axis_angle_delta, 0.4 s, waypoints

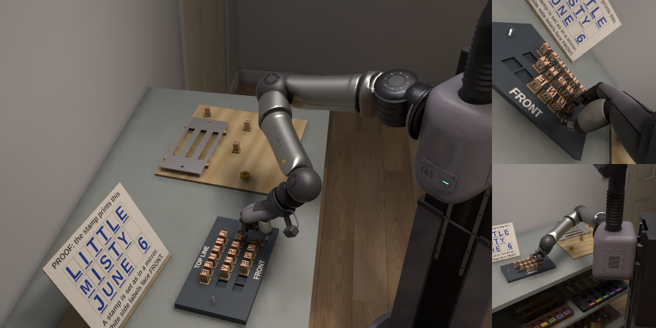R 412 -232 38, 0 -1 -100, 54 -84 1, 9, tips 12 24 104, 13 53 105, 6 38 53, -8 36 47. Base. Camera 1001 448 935, -51 -61 -61, -77 64 0

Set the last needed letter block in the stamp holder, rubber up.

position: -0.1 -0.9 2.3; rotation: 0.07 0.04 1.00 0.5; gripper: 1.1; thumb: 0.0 0.0 0.0; index: 0.0 0.2 0.0; middle: 0.0 -0.1 0.6; ring: 0.0 -0.2 0.7
